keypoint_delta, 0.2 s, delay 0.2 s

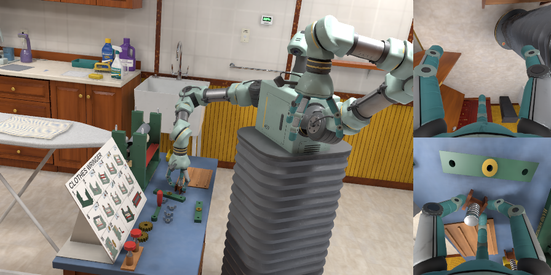R -56 809 1558, 1 100 0, -67 0 74, 34, tips 0 -41 148, 16 8 146, -14 9 146. L 289 312 967, 0 100 0, -37 0 93, 142, tips 0 82 147, 71 -41 147, -71 -41 147. Base. Camera 840, 3 35 94, 100 -9 0

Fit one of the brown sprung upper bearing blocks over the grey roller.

R487454499488500510512500492t500507500i500496499m500495499 L500500500 B500500500
